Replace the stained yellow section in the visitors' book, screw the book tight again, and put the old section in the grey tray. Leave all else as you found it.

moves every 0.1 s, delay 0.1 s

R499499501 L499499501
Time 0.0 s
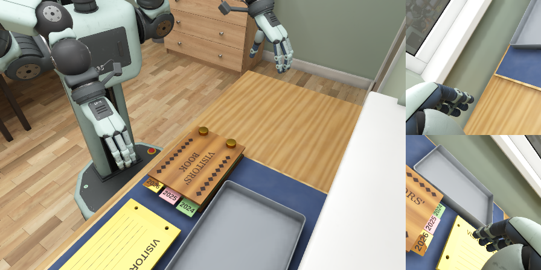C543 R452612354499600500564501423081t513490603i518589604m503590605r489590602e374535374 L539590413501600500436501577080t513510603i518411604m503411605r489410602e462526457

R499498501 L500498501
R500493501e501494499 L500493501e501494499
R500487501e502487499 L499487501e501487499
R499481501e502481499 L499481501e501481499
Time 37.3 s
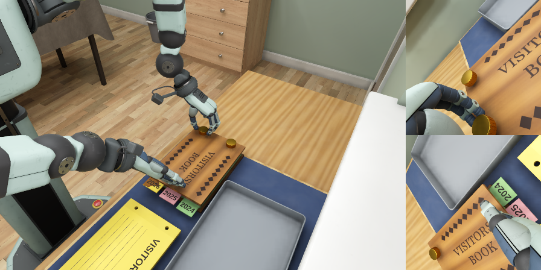C543 R483617356569504572522594474025t547587562i522621581m504629586r485621582e413552280 L499634397501600500407501536024t512480605i520442606m505443606r491466555e477518402

L498500500500499500500t501495498i499504498m500503498r500500499
Rm497506493 L498500500500497501500t501490497i499506498m500505498r500500497
L498500500500488501500t501488497i499507498m500506498e496497488
Rm497506492 L497499500500477500500t501490497i499508498r500500498
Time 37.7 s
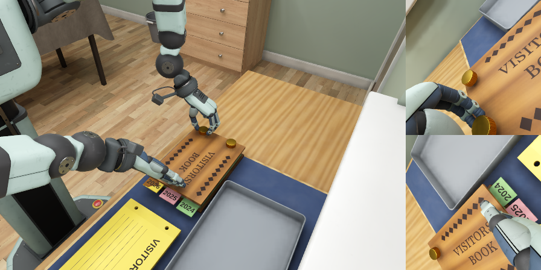C543 R483616356569504572522594474026t547587562i522621581m504629586r485621582e413552280 L499635397499600500404500528020t512476604i520443605m505444605r491466553e477518400

L497499500501472500500r500500498
L497499500501470500500t501491498r500500498
Rm497506491 L498499500501467500500m499507498r500500498
Rm497506492 L498499500501464500500
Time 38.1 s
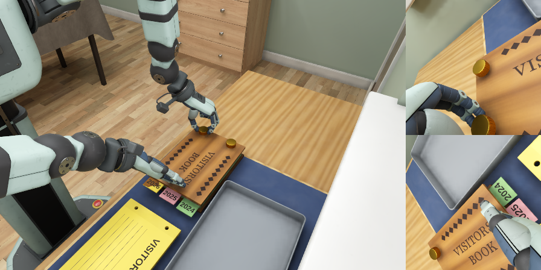C543 R483617356569504572522594474025t547587562i522621581m504629586r485621582e413552280 L499634396500600500400500491020t512476604i520442605m505443605r491466551e470518381

Rm497506491 L498499500501462499500r500499498
Rm497506492 L498499500501455499500
Rm497506491 L499499499501447500500
Rm497506492 L499499499501443500500t502491498m500505498r500499498
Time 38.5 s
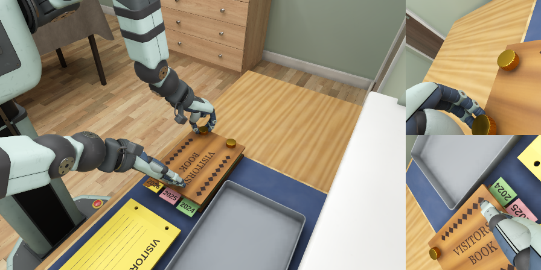C543 R483616356569504572522594474025t547587562i522621581m504629586r485621582e413552280 L499634396500600500424500435020t512476604i520443605m505444605r491465549e465520372

L500499499501443500500
L500499499501443500500
Rm497506491 L500499498500443500500
Rm497506490 L501499499500443500500
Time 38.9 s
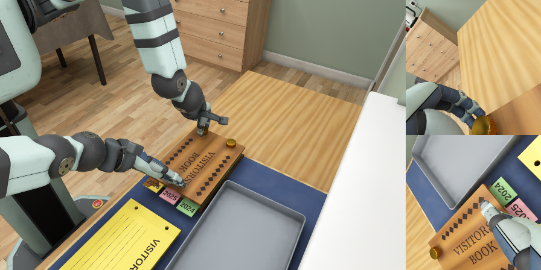C543 R483616356569503572522594474026t547587562i522621581m504629586r485621582e413552280 L499634396501600500498500400020t512477604i520443605m505444605r491464547e471524378

Rm496506492 L501499499500448500500
L501499499501467500500
Rm496506491 L500499499500488500500
Rm496506490
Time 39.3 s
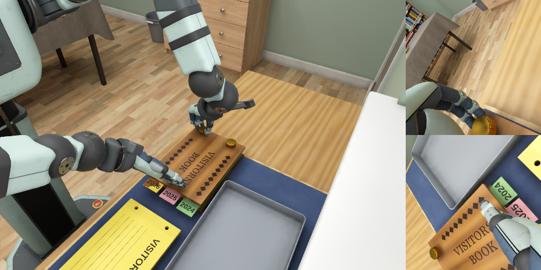C543 R483616356569504572522594474026t547587562i522621581m504629586r485621582e413552280 L499634395500600501556501417020t512476604i520443605m505444605r491464547e477529386

Rm496505491
Lt502493498i499506499m500504498
Rm496507490 L500499499500502500500t500498500i500502500m500502500
Rm496506493 L500499499500506500500t500501500i500500499m500499500
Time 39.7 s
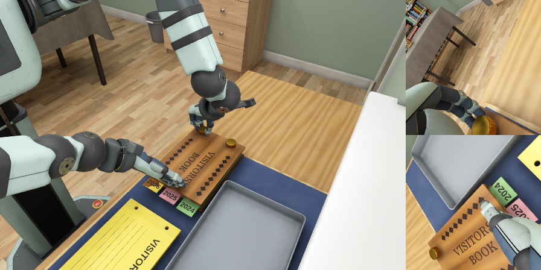C543 R483617356569504572522594474025t547587562i522621581m504629584r485621582e413552280 L499634395500600500557500418020t512476604i521442606m505444605r491464547e477529386

Rm496505494 L499499500500525500500i500500499
L498500500500545500500t500501500i499500500
Rm496505494 L497500500500555500500t500501500i500499500m500499500
Rm496507491 L497499501499557500500t500503500i500497500m500497500
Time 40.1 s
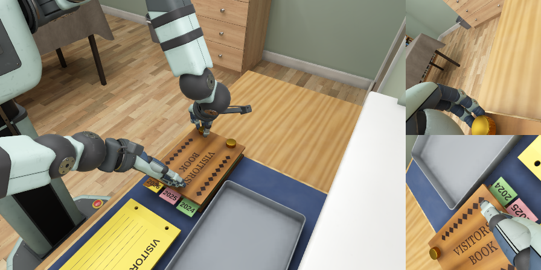C543 R483617356569504572522594474025t547587562i522621581m504629584r485621582e413552280 L499634395500600500515500401024t512478604i520440605m504442605r491464547e471524377

Rm497507492 L498499502499557500500t500504500i500497500m500496500
Rm497506492 L499500502500557500500
Rm497505494 L499500502500557500500t501503500i499500500r500501503
L499499501499555500500i500501500r500501504
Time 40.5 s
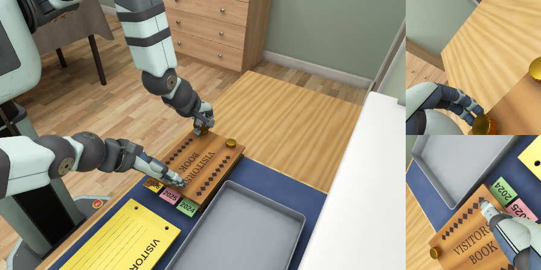C543 R483616356569503572522594474026t547587562i522621581m504629585r485621582e413552280 L498634396500600500435500424031t512481604i520437605m504438605r491464547e465520372

L500499501499547499500i500501500m501500500r500501504
Rm496506492 L501500501499539499500r500501505e511498517
Rm496504494 L500500500499535500500
L500499500499532500500e518494537
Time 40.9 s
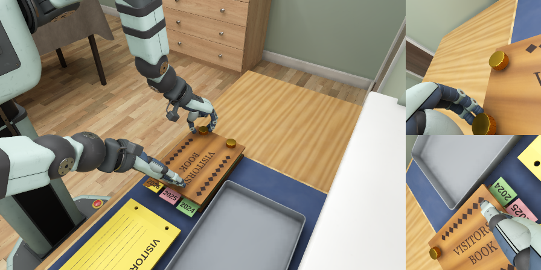C543 R483617356569504572522594474025t547587562i522621581m504629586r485621582e413552280 L498634396500600500402500480032t512483604i520438605m505438605r492466553e469519380

Rm496505493 L501499500499530500500r500500501
L501499500500530500500
Rm497506493 L501499500500529500500r500500501
L500499500499520499500
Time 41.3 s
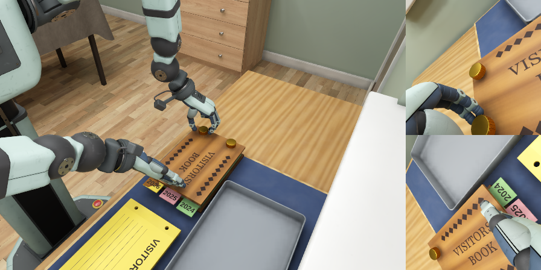C543 R483617356569504572522594474025t547587562i522621581m504629586r485621582e413552280 L498634397500600500403500523032t512483604i520438605m505438605r492466554e476517399

Rm497506492 L500499499499509499500
Rm496505493
Rm496506492
Rm496505492
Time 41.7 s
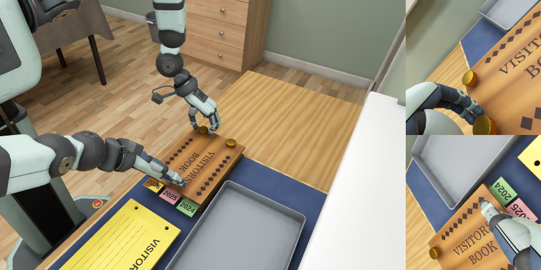C543 R483617356569504572522594474025t547587562i522621581m504629586r485621582e413552280 L499634397500600500407500536032t512483604i520438605m505438605r491466555e478518403

Rm496506491
Rm496505492 Lt500498500i500503500m500503500
Rm496506491 L499500501t500496500i500505500m500506500
Rm496505492 Lt500496500i500505500
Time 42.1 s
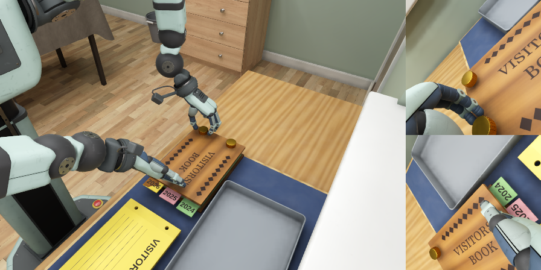C543 R483617356569504572522594474025t547587562i522621581m504629586r485621582e413552280 L499634397500600500407500536029t512482604i520440605m505440606r491466555e478518403

Rm496506491 Lt500496500i500505500m500505500
Rm496505491 L498500500t500497501i499500500m500501500
Rm496506490 L498500500500499500500t500501500i499502499m500502499
L498500500500495500500t500496499i499504499m500504498
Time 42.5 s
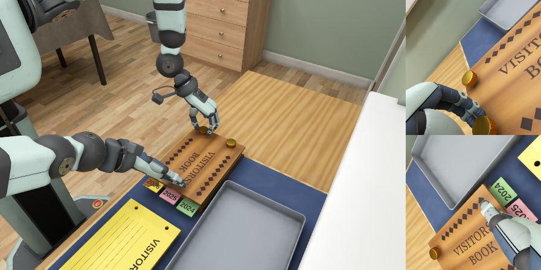C543 R483617356569504572522594474025t547587562i522621581m504628587r485621582e413552280 L499634397500600500407500536023t512478605i520442606m506443606r491466555e478518403

Rm497506489 L497500500500484501500t501491498i499507499m500506498r500500497e494497479
Rm497506489 L497500500501475501500t501489497i499508498m499507497
Rm497505490 L497499500501472500500
Rm496506489 L497499500501469500500i499509498m500508498r500500498
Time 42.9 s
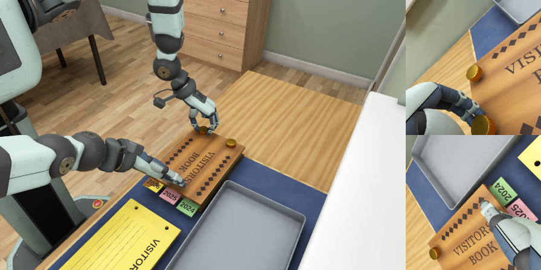C543 R483617356569504572522594474025t547587562i522621581m504629586r485621582e413552280 L499634397500600500401500511020t512476604i520443605m505444605r492466553e474517390

Rm497506487 L498499500501466500500r500500498
Rm497508486 L498499500501464499500t501492498r500500498
Rm497506491 L498499500501460499500i499508498r500500498
Rm497506493 L498499500501452500500
